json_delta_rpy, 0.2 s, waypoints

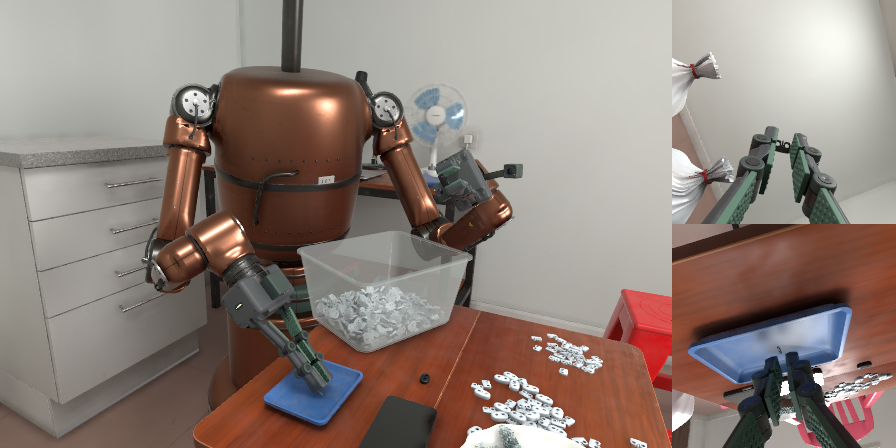R 685 -77 634, 50 50 -71, -71 71 0, 8. L 711 112 938, 75 -64 16, -45 -32 83, 17. Camera 1235 -217 1022, -93 28 -25, 28 96 2

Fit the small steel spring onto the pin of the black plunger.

{"right": {"position": {"x": 2.1, "y": 1.3, "z": -10.7}, "rotation": {"roll": -0.1, "pitch": -0.1, "yaw": -0.1}, "grip": 0.07}, "left": {"position": {"x": 0.0, "y": -0.1, "z": 0.1}, "grip": 0.07}}
